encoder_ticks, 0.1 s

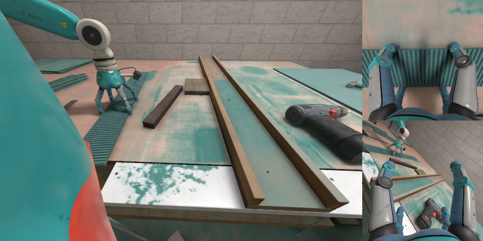R joints 22 50 -25 118 118 -41 40, 399 -112 215, 16 98 -10, 98 -17 -14, 126, tips 0 -73 123, 72 0 123, 0 72 123, -72 0 123. L joints -30 88 2 121 -104 66 -60, 237 513 12, 0 0 -100, 10 -100 0, 122, tips 0 70 123, 67 0 123, 0 -65 123, -64 0 124. Torso joints 497. Camera 134 63 244, 54 58 -61, 74 -68 0
2294,2619,1761,3396,3391,1580,2507,126,0,-73,123,72,0,123,0,72,123,-72,0,123,1702,3051,2071,3420,862,2798,1360,122,0,70,123,67,0,123,0,-65,123,-64,0,124,497

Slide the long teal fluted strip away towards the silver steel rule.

2294,2618,1760,3395,3391,1581,2509,126,0,-73,123,72,0,123,0,72,123,-72,0,123,1687,3037,2090,3402,860,2796,1433,107,2,35,126,-1,-5,110,8,2,108,-11,-5,118,497
